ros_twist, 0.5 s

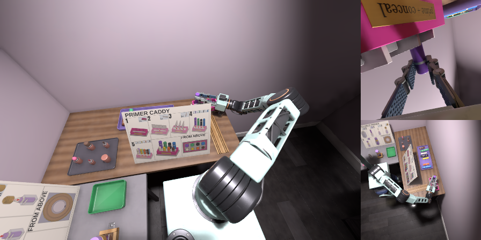R 601 -108 119, 52 85 -1, -85 52 -2, 26. Base. Head -10 54. Camera -9 122 734, 58 -10 -81, -17 -98 0

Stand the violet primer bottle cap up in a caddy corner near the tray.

twist: {linear: {x: -0.001, y: -0.001, z: -0.001}, angular: {x: 0.00, y: 0.01, z: 0.00}}
gripper: {position: 0.041}
cmd_vel: {linear: {x: 0.000, y: 0.000}, angular: {z: 0.000}}
head: {pan: 0.00, tilt: 0.00}
